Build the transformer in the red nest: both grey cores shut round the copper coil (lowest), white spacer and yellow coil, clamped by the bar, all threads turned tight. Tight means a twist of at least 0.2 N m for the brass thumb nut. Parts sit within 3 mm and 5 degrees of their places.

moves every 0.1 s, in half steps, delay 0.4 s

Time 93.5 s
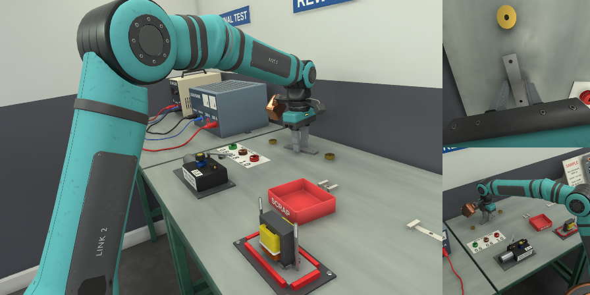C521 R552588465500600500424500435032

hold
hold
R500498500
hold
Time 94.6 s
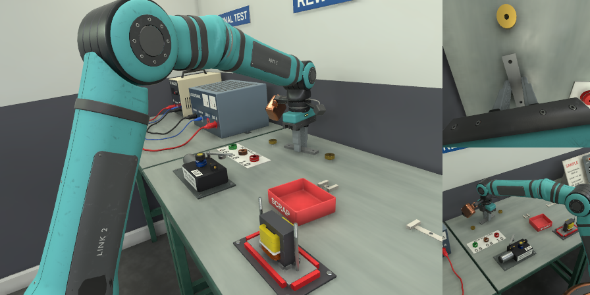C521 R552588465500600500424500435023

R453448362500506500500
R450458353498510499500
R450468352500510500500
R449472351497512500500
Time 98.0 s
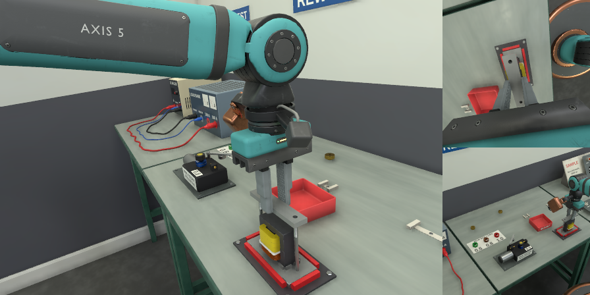C521 R512564348500600499411499455023

R498514499
hold
hold
hold
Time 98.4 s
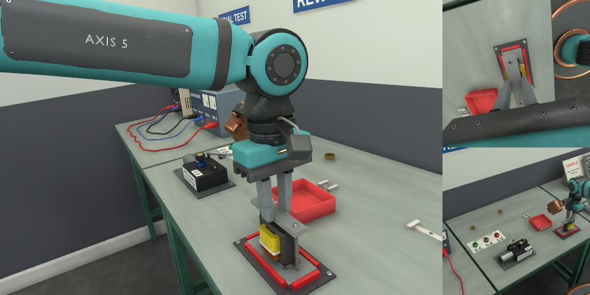C521 R512568348500600499411499455023

R498500499500500500513
hold
hold
hold
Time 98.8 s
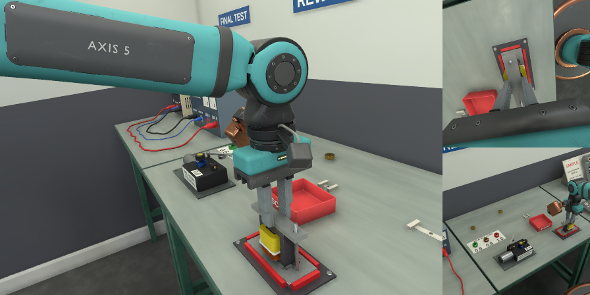C521 R512570348500600499411500455023

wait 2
R500482500
R502468501
R507450513
R518444531501498498510
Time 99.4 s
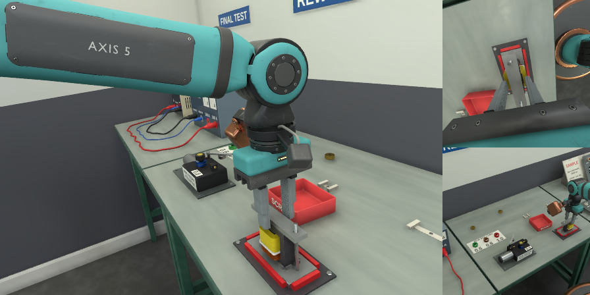C521 R512570348500600499411499455036

R536456565500494500500
R556476598500486500500
R571498623500478500500
R577510634500470500500
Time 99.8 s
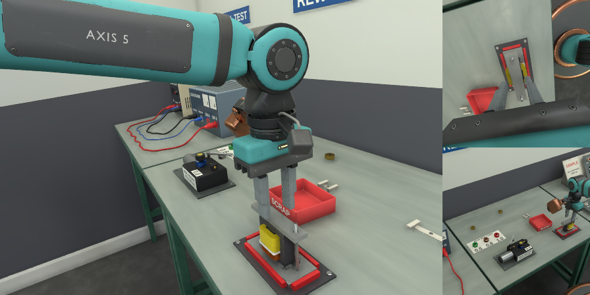C521 R513564349500600499411500455037

R579514638502464501500
R579516638503460499500
R578518640503458500500
R580518639503458500500
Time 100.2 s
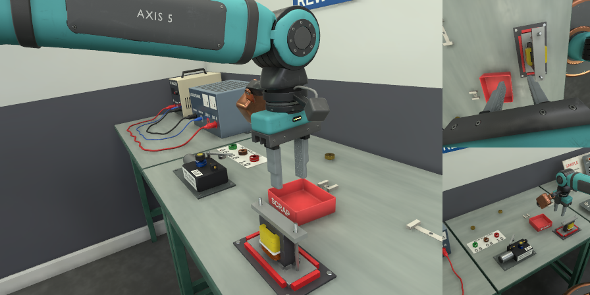C521 R523561366500600499415499447046

R579518640501458499500
R579518640501458499500
R580518639502458499500
R579518638503460500500
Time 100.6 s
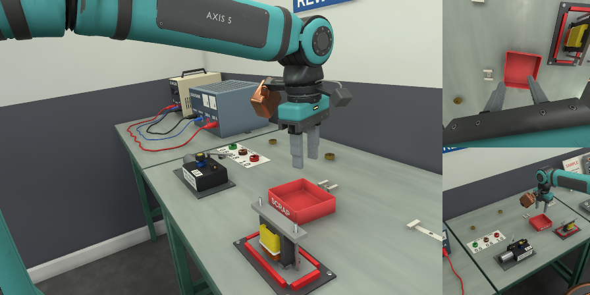C521 R536564389500600499429499430046

R577520636502464499500
R575524630502468499500
R566530615502476499500
R556536598502484499500
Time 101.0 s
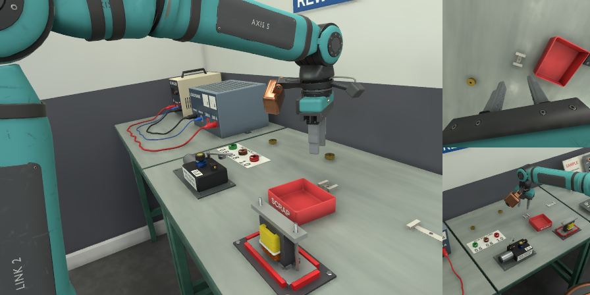C521 R550567413500600499449500414046

R539542573500490500500
R527544550
R516538526
R506528511502500499500
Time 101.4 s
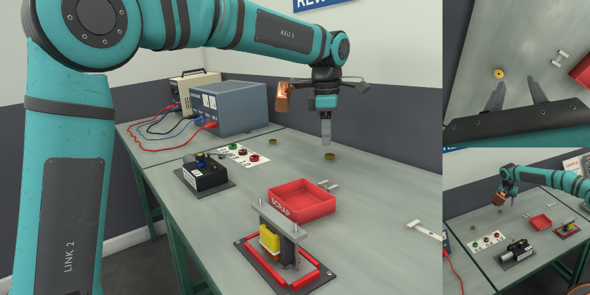C521 R563572434500600500464500407046

R501516502
hold
hold
hold
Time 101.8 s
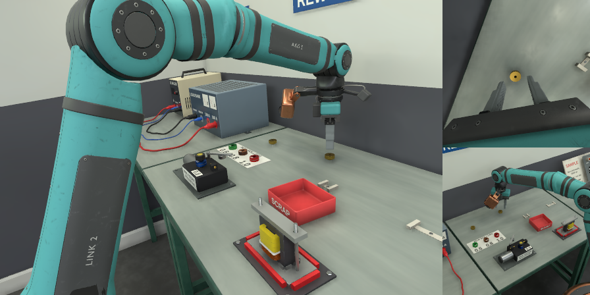C521 R567579443500600499467499405046

hold
R499506498
R499518498500500500489
R500530500
R498534501
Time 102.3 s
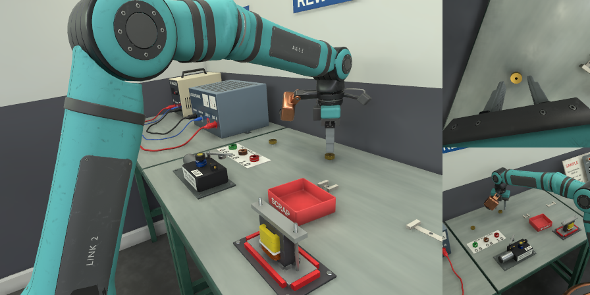C521 R568581443500600500467500406046

R497530499
R497522499
hold
hold
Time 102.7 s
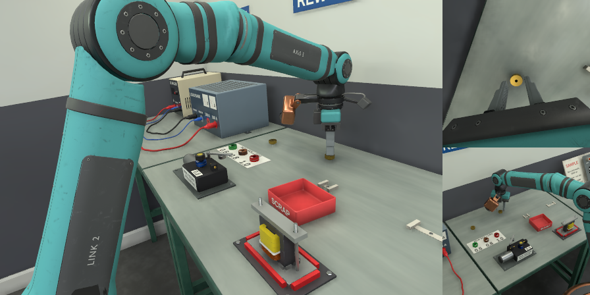C521 R568584443500600500467500406035

hold
R499498498500500500465
hold
hold
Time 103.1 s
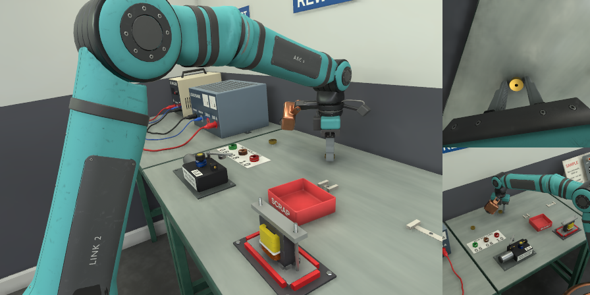C521 R568588443500600500467500406035

hold
hold
hold
R497482499
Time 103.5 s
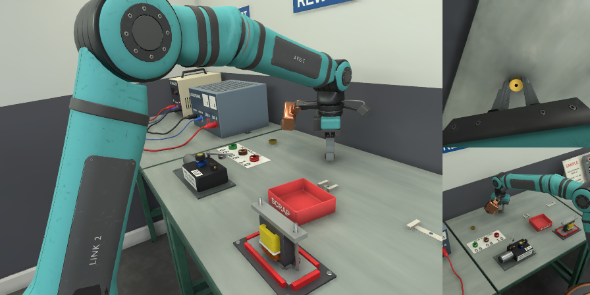C521 R568588443500600500467500406025

R496464495
R484440478
R468424456500496500500
R443420422500490500500
R426428396500484500500
R412440377500476500500
R408452371500470500500
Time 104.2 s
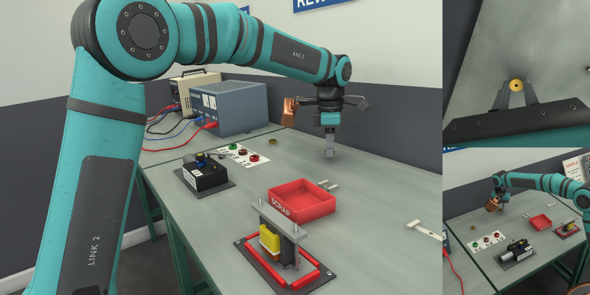C521 R567584442500600500467500406025

R405458370498468500500
R405462366498466500500
R405462367498466500500
R404462365498466500500
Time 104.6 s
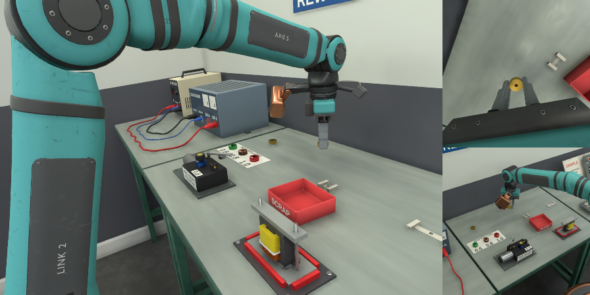C521 R556572427500600501475501403025

R403462367498466502500
R404462368498466502500
R406464369498466502500
R408464372500468500500
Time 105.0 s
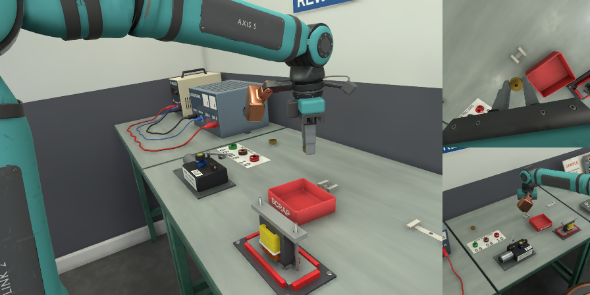C521 R541565405500600501495501400025

R416468382500474500500
R425472395498482500500
R438482415
R452492433498494501500
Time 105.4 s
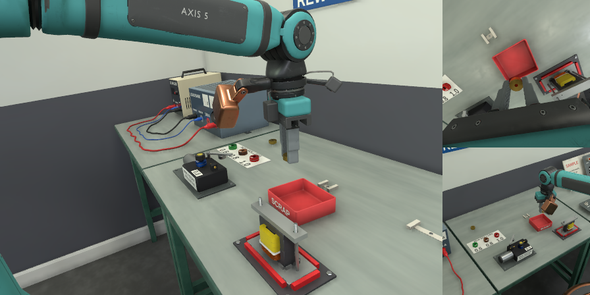C521 R525559383500600501515501401025

R467500455
R481506474
R491506487
hold
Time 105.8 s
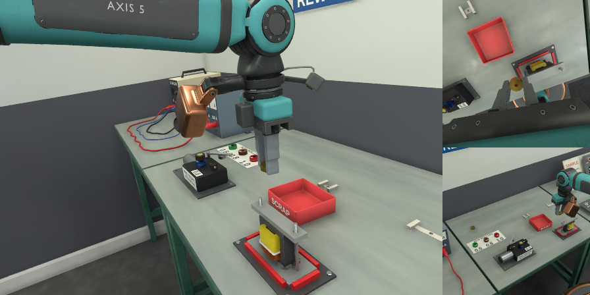C521 R512555364500600501527501404025

hold
hold
R499508498
R499518498
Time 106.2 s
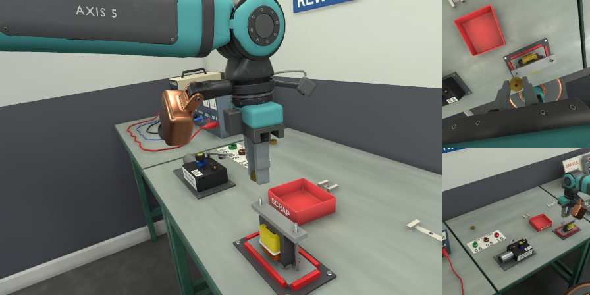C521 R507555359499600500528500404025

R498528499
R498532499
R498530499
R498526499
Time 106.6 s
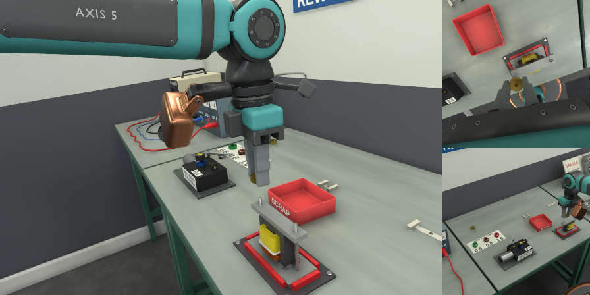C521 R507556358499600500528500404025

R498522499
R498520499
R499516498
R499512498
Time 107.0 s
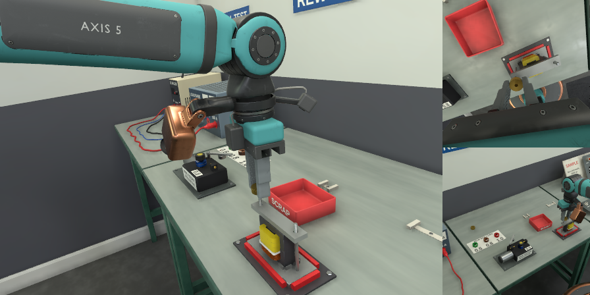C521 R507562358499600500528500404025

hold
R498502499
hold
hold
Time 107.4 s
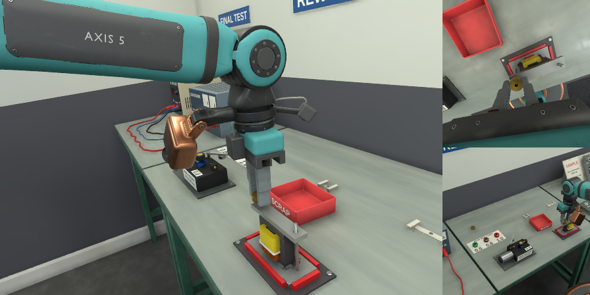C521 R507565358499600500528500404025

R498502499500546500500
R498502499500590500500
R498502500500624500500
R498502498500636500500
R498502498500638500500
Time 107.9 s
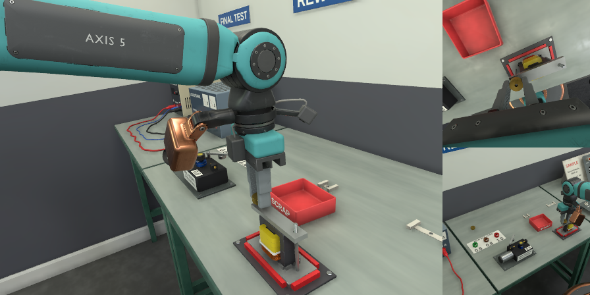C521 R507566358499600500527500404025

R497502499500640500500
R497502499500638500500
R499502499500640500500
R498502499500640500500
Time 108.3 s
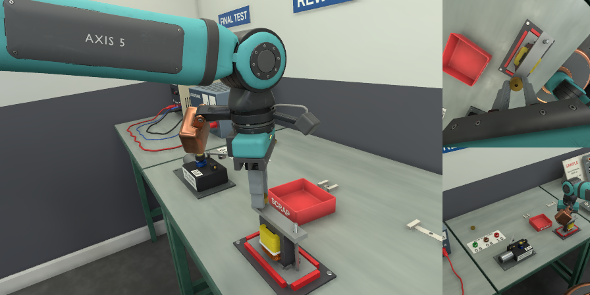C521 R507566358499600500460500409025

R498502499500640500500
R498502500500638500500
R498502500500638500500
R498502498500638500500
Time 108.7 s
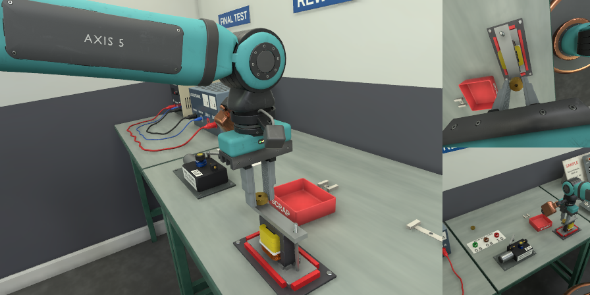C521 R507566358500600500406500466025

R497502499500640500500
R497502499500640500500
R499502499500640500500
R498502499500640500500
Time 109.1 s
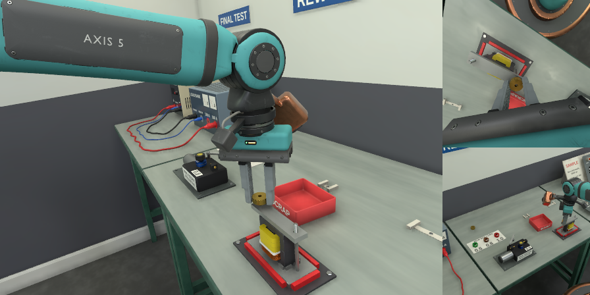C521 R507566358500600500411500545025

R498502499500638500500
R498502500500638500500
R498502500500638500500
R498502498500640500500
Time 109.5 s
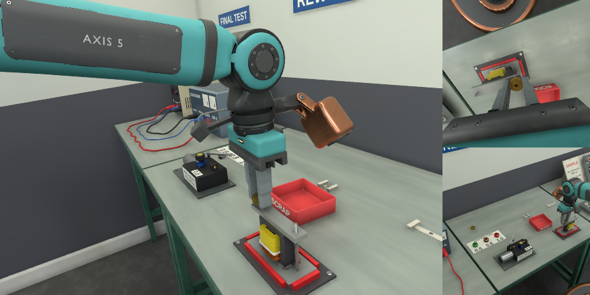C521 R507566358500600500472500596025

R499502498500640500500
R499502498500640500500
R499502499500640500500
R498502499500640500500
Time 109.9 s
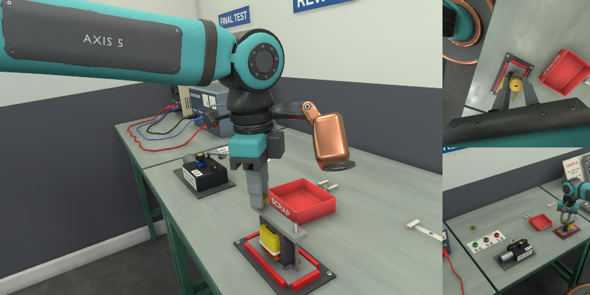C521 R507566358500600500550500587025

R498502499500638500500
R498502498500638500500
R498500498500638500500
R498500499501628502500
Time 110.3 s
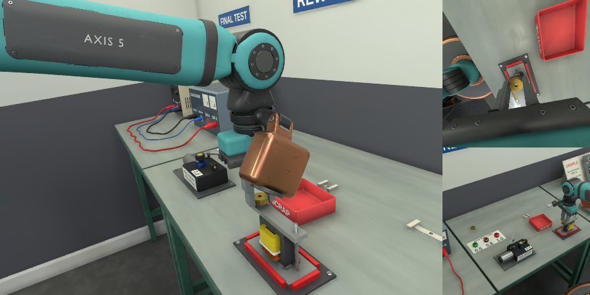C521 R507566358500600499597500523025

R497502499501602502500
R499502498501570502510
R499502499500538500500
hold
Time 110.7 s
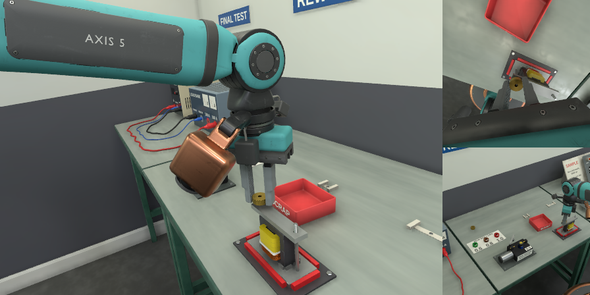C521 R507566358500600499584500446025

hold
hold
hold
R498496499502454501500
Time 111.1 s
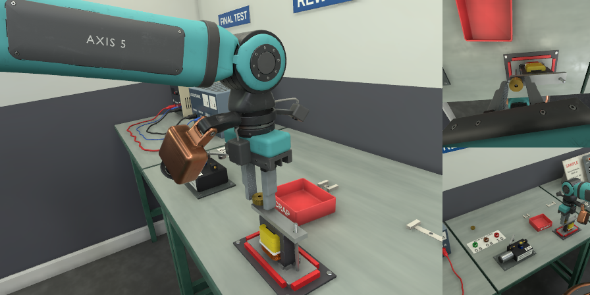C521 R507567358499600499557500418035

R498496499502410501500
R498496499500376500500
R499498499501366499500
R497498499501362497500
R497498499499362498500
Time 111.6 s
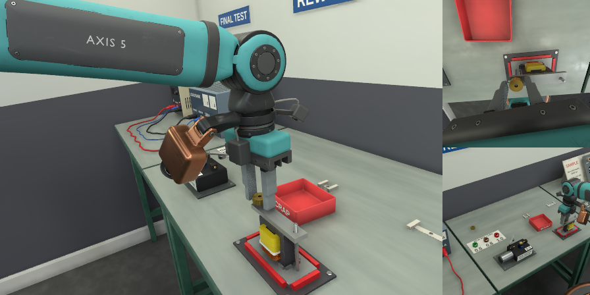C521 R507567358499600500560500420035

R498498500500362498500
R500498500500362500500
R500498500500362500500
R498496499500362500500
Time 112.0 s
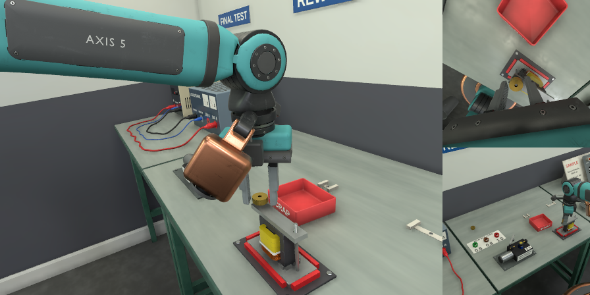C521 R507567358499600500599501483035

R498496499501362498500
R499496498502362499500
R499498498502362499500
R497498499500362500500
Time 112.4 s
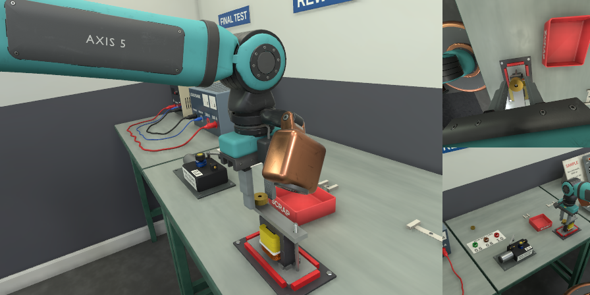C521 R507566358499600500580501560035

R498498498500362500500
R498498498500364500500
R499498498500364500500
R498498499501362498500
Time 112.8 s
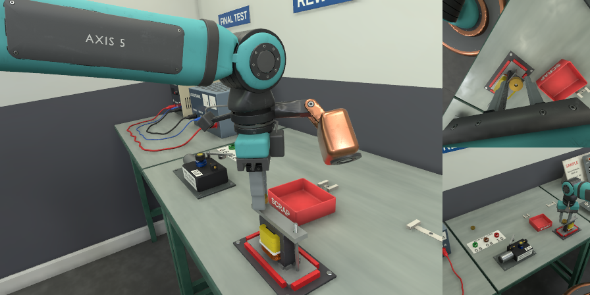C521 R507566358500600500511500599035

R498498499501362498500
R499498498500362500500
R499498498500362500500
R500498500501362502500
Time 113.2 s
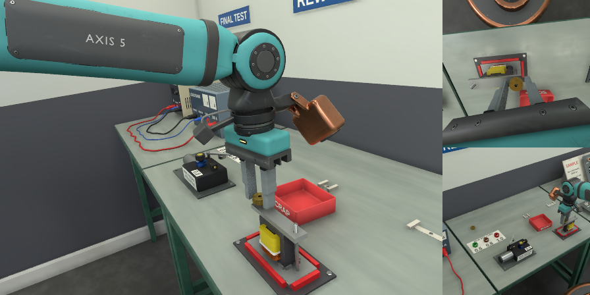C521 R507566358500600499436500577035

R498498500500362502500
R498498500500362502500
R498498499500362500500
R498498499500362500500
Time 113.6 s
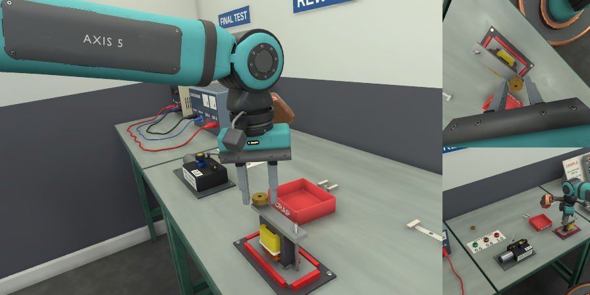C521 R507566358501600499400501506035

R499498499500362500500
R499498498500362500500
R499498498500376500500
R500498498500400500500
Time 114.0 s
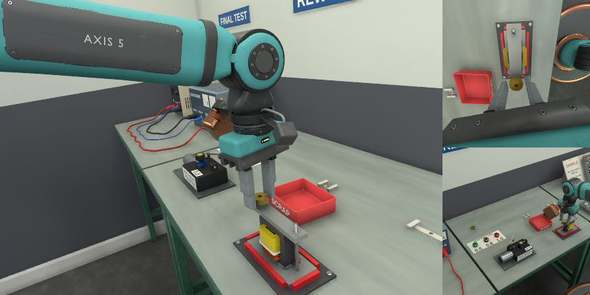C521 R507566358500600500427500431035

R498498500500432500464
R498498500498464500500
hold
hold
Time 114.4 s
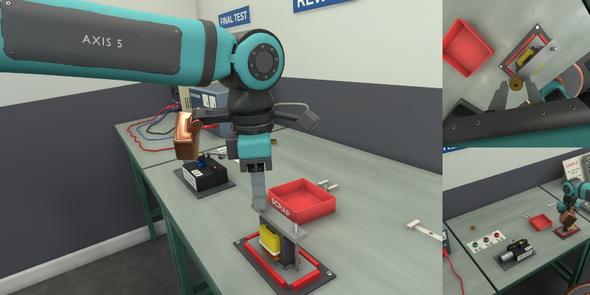C521 R507566358500600501498501400035

R498498499500500500500
hold
hold
R498498499500544500500
